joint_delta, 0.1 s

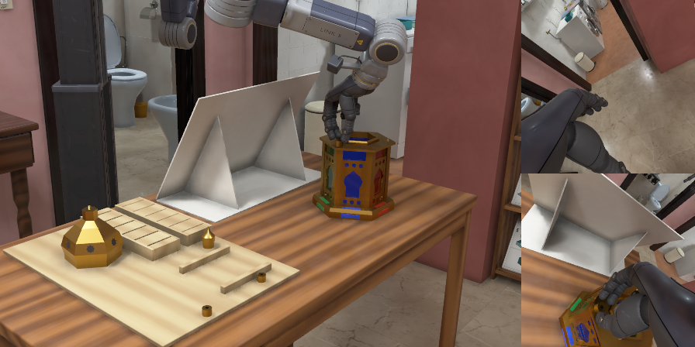R joints 43 63 -83 38 98 -94 -126, 488 -310 184, 1 0 -100, -48 88 0, 17, tips 15 31 125, 24 63 125, 7 63 125, -10 41 66, -21 39 59. L joints 79 20 -11 119 9 -102 -3, 244 548 355, 0 0 -100, -50 -86 0, 96, tips 15 12 123, 21 -106 124, 4 -106 125, -13 -107 122, -28 -104 102. Torso joints 792. Base. Camera 283 -1621 553, 3 94 -33, 100 -3 1

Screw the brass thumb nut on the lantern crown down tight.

R386534440396479423262499t500500500i500500500r500500500l501499499 L501502501501501497500500 T499 B500500500
